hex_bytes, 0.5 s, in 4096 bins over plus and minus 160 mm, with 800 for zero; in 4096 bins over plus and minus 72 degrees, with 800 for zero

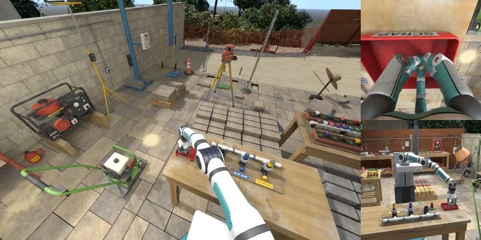R 33 966 637, 0 100 0, -22 0 98, 8, tips 0 -11 146, 11 -3 146, 7 9 146, -7 10 146, -11 -4 146. Base. Camera 981, 0 69 72, 100 0 0

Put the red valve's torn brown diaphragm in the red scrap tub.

8087FF80A800800800E8880079B8158717DE81C84D8638207B386382179A7D4822800800800
